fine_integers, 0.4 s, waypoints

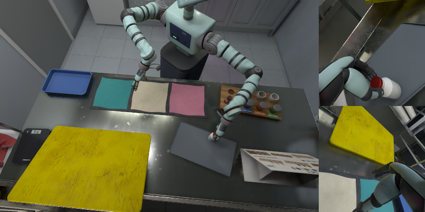R 557 63 194, 0 0 -100, 100 0 0, 81, tips 13 -10 103, 18 89 104, 3 90 105. L 459 602 91, 0 0 -100, -93 -36 0, 25, tips 13 -18 104, 18 -56 106, 3 -55 106. Base. Camera 906 530 1055, -33 -29 -90, -68 73 1
55730,6277,19430,-22214,-22213,43,8060,1259,-1032,10330,1784,8897,10428,338,8962,10529,45888,60209,9119,-25928,17711,61,2516,1272,-1776,10447,1760,-5617,10560,328,-5486,10555,0,0,0

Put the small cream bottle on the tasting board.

55726,6286,19434,-22209,-22208,27,8060,1258,-1031,10331,1784,8896,10429,337,8961,10529,45872,60209,9103,-25930,17711,62,695,1375,-3516,10039,1761,-4603,10246,368,-4925,10328,0,1,-1
